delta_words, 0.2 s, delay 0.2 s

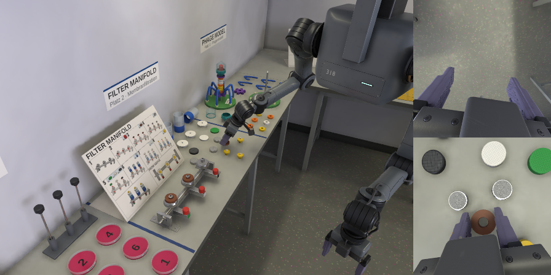R 86 860 1255, -41 90 14, 32 0 95, 42. L 412 843 564, 0 100 0, -65 0 76, 94. Base. Camera 904, 0 56 83, 100 0 0

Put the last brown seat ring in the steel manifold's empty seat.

R left 33 up 47 near 67 ccw 3 close 10 L left 1 near 1 B500500500
